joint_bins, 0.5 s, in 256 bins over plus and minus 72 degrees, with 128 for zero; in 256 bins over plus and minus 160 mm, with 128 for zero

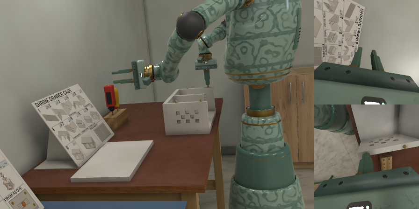R joints 50 50 -88 125 81 -98 10, 279 -195 974, 0 -1 -100, 99 13 0, 0. L joints 53 63 -97 107 -17 -87 -121, 514 386 1112, 96 27 -1, 1 0 100, 26. Torso joints 507. Base. Camera -166 1721 1297, 35 -91 -21, -93 -34 -11

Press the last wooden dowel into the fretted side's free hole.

128 128 128 128 127 129 128 0 128 128 128 128 128 128 128 60 128 128 128 128
